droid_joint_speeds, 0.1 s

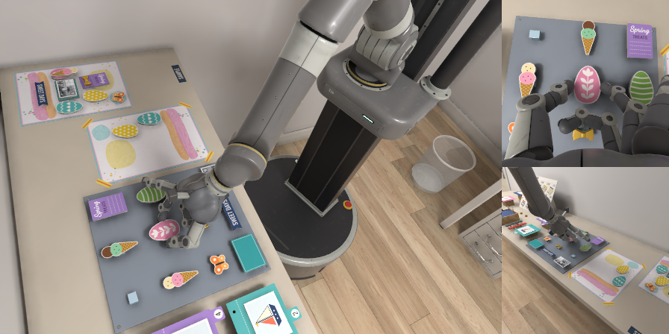R joints -1 43 0 112 62 -17 54, 701 -51 862, 53 -21 -82, -34 -94 2, 46, tips 0 -32 176, 30 127 155, 0 37 179, -30 -25 119. Torso joints 788. Camera 916 242 1631, -52 -31 -80, -69 70 18

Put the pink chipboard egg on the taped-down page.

[-0.01, -0.02, -0.02, 0.01, 0.03, 0.03, -0.04, 0.79, 0.000, 0.000, 0.000, 0.000, 0.000, 0.000, 0.000, 0.000, 0.000, 0.000, 0.000, 0.000, -0.001]
